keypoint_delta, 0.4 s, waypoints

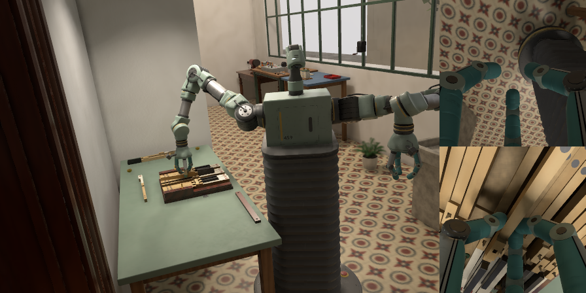R -262 702 1737, -3 100 -7, -24 6 97, 6, tips 0 -15 146, 6 7 143, -5 7 143. L 558 551 1148, 0 100 0, -93 0 -37, 31, tips 0 24 147, 20 -12 147, -21 -12 147. Base. Camera 771, -4 31 95, 99 12 0

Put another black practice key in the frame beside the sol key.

R501512500497500506499500494t500519490i485487488m515487488 L501500500502499502494500499t500500500i500500500m500500500 B500500500
